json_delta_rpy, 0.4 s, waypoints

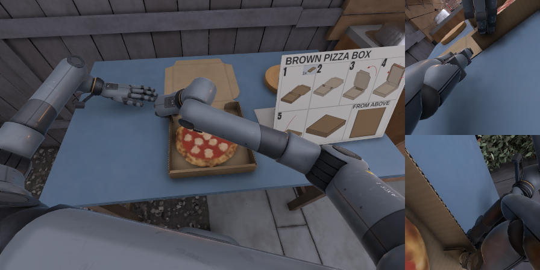R 515 221 840, 46 17 -87, -23 97 7, 3, tips 17 32 122, 24 50 124, 6 52 123, -13 40 63. L 553 388 796, 10 -26 -96, -36 89 -28, 28, tips 58 -103 74, 33 -143 96, 6 -152 102, -22 -144 97. Base. Head 12 56. Camera 120 15 1343, 55 11 -83, 20 -98 0

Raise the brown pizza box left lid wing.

{"right": {"position": {"x": 0.1, "y": 0.4, "z": 2.3}, "rotation": {"roll": 0.0, "pitch": -0.1, "yaw": 0.0}, "grip": 0.00, "thumb": {"thumb_x": 2.4, "thumb_y": 22.5, "thumb_z": -9.0}, "index": {"index_x": -1.0, "index_y": -16.7, "index_z": -7.1}, "middle": {"middle_x": 0.0, "middle_y": -10.5, "middle_z": -5.6}, "ring": {"ring_x": 0.0, "ring_y": 0.0, "ring_z": -4.1}}, "left": {"position": {"x": -0.2, "y": 0.2, "z": 0.2}, "thumb": {"thumb_x": 0.2, "thumb_y": 0.0, "thumb_z": 0.0}, "index": {"index_x": 0.1, "index_y": 0.0, "index_z": 0.1}, "middle": {"middle_x": 0.0, "middle_y": -0.1, "middle_z": -0.2}, "ring": {"ring_x": -0.3, "ring_y": -0.1, "ring_z": -0.2}}}
